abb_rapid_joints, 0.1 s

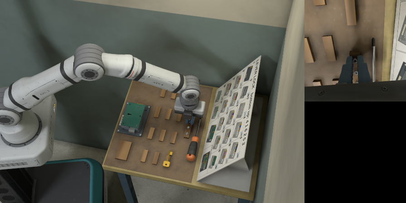R joints 0 54 73 0 54 -72, 723 -5 26, -1 0 -100, 95 -31 -1, 8. Torso joints 516. Base. Camera 645 -918 1544, -4 56 -83, 100 -6 -8
MoveAbsJ [0.3,53.9,72.6,-0.2,54.0,-72.4], vmax, fine, tool0;
g_MoveTo 8.0;
Set_torso [516.3];
Set_base [0.0,0.0,0.0];

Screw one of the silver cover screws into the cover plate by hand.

MoveAbsJ [0.3,53.7,72.8,-0.2,54.1,-72.3], vmax, fine, tool0;
g_MoveTo 0.2;
